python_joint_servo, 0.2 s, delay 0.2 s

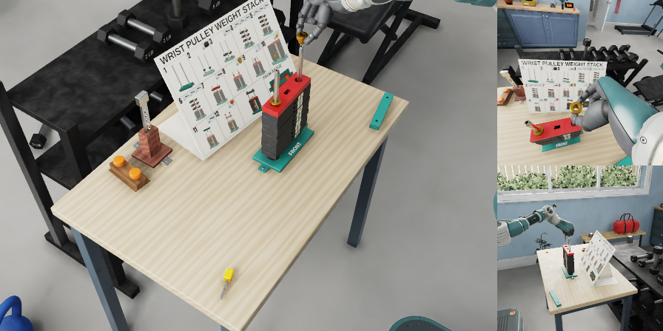R joints 79 58 -75 103 54 -62 89, 644 -198 331, 24 43 -87, 87 -49 0, 12, tips 15 26 124, 16 62 125, 7 45 63, -10 43 56, -22 41 51. Torso joints 730. Base. Camera 112 784 1108, 38 -54 -75, -82 -58 0
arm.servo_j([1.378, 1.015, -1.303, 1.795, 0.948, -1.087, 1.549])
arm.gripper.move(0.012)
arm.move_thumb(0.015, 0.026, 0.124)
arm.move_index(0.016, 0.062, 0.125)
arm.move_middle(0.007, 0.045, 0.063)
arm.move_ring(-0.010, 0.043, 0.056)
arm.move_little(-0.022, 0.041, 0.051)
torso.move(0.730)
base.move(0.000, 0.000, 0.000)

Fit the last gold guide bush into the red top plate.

arm.servo_j([1.346, 1.016, -1.309, 1.789, 0.920, -1.057, 1.559])
arm.gripper.move(0.000)
arm.move_thumb(0.017, 0.044, 0.119)
arm.move_index(0.018, 0.046, 0.119)
arm.move_ring(-0.010, 0.042, 0.056)
arm.move_little(-0.021, 0.041, 0.051)
